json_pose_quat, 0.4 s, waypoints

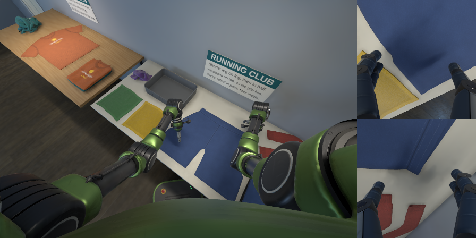R 433 -531 901, 16 -13 -98, 98 -7 17, 121, tips 0 -69 147, 12 69 148, -12 69 148. L 485 -48 902, 5 -2 -100, -100 -5 -4, 122, tips 0 69 147, 12 -70 148, -12 -70 148. Base. Camera 99 -10 1774, 48 -5 -88, -11 -99 0
{"right": {"position": [0.433, -0.531, 0.901], "rotation": [0.101, 0.730, 0.675, 0.013], "gripper": 0.121, "thumb": [0.000, -0.069, 0.147], "index": [0.012, 0.069, 0.148], "middle": [-0.012, 0.069, 0.148]}, "left": {"position": [0.485, -0.048, 0.902], "rotation": [0.007, -0.724, 0.690, -0.025], "gripper": 0.122, "thumb": [0.000, 0.069, 0.147], "index": [0.012, -0.070, 0.148], "middle": [-0.012, -0.070, 0.148]}, "base": [0.000, 0.000, 0.000]}

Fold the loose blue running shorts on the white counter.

{"right": {"position": [0.469, -0.495, 0.900], "rotation": [0.220, 0.775, 0.589, 0.060], "gripper": 0.115, "thumb": [0.000, -0.066, 0.145], "index": [0.012, 0.066, 0.146], "middle": [-0.012, 0.066, 0.146]}, "left": {"position": [0.480, -0.027, 0.901], "rotation": [0.014, -0.758, 0.651, -0.041], "gripper": 0.114, "thumb": [0.000, 0.065, 0.146], "index": [0.012, -0.065, 0.147], "middle": [-0.012, -0.065, 0.147]}}
